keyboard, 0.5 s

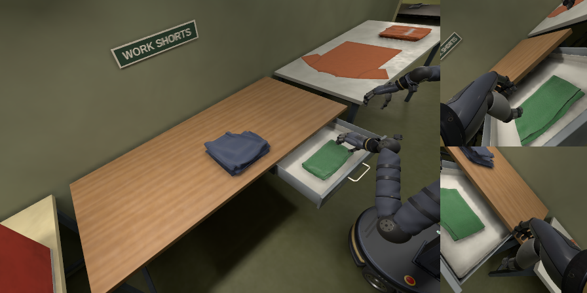R 744 751 964, -8 100 4, -86 -9 50, 60, tips 15 9 125, 21 85 126, 4 85 125, -12 85 122, -28 87 109. L 519 811 739, -15 93 34, 37 37 -85, 40, tips 15 -20 124, 21 -74 125, 4 -74 125, -12 -75 121, -27 -78 109. Base. Camera 1013, -11 69 71, 99 16 0

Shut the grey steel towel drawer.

R> d12 r1 w6 e3 L> d11 w1 i1 q3
